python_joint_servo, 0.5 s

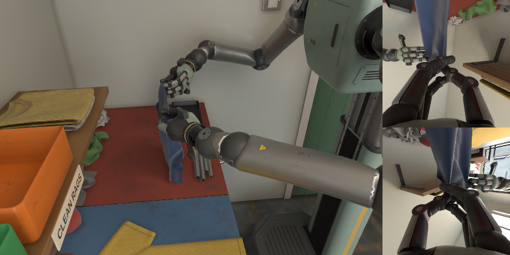R joints 14 37 -10 108 -48 1 -46, 607 -115 1084, 56 81 -19, -82 57 0, 0, tips 0 1 141, 23 -4 142, 0 11 148, -23 -3 143. L joints 42 56 -58 107 -15 11 -29, 610 77 1082, 48 -86 -19, 87 49 -1, 0, tips 0 -1 143, 23 7 142, 0 -13 150, -23 6 143. Torso joints 811. Base. Camera 577 799 1511, -5 -84 -54, -100 8 -3
right.servo_j([0.250, 0.640, -0.173, 1.882, -0.836, 0.024, -0.800])
right.gripper.move(0.000)
right.move_thumb(0.000, 0.001, 0.141)
right.move_index(0.023, -0.004, 0.142)
right.move_middle(0.000, 0.011, 0.148)
right.move_ring(-0.023, -0.003, 0.143)
left.servo_j([0.736, 0.978, -1.019, 1.861, -0.267, 0.189, -0.511])
left.gripper.move(0.000)
left.move_thumb(0.000, -0.001, 0.143)
left.move_index(0.023, 0.007, 0.142)
left.move_middle(0.000, -0.013, 0.150)
left.move_ring(-0.023, 0.006, 0.143)
torso.move(0.811)
base.move(0.000, 0.000, 0.000)

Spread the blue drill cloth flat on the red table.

right.servo_j([0.333, 0.584, -0.239, 1.741, -0.834, -0.044, -0.864])
right.move_thumb(0.000, 0.008, 0.137)
right.move_middle(0.000, -0.003, 0.142)
right.move_ring(-0.023, -0.004, 0.142)
left.servo_j([0.781, 0.885, -1.051, 1.716, -0.315, 0.169, -0.548])
left.move_thumb(0.000, -0.013, 0.136)
left.move_middle(0.000, 0.005, 0.142)
left.move_ring(-0.023, 0.006, 0.142)
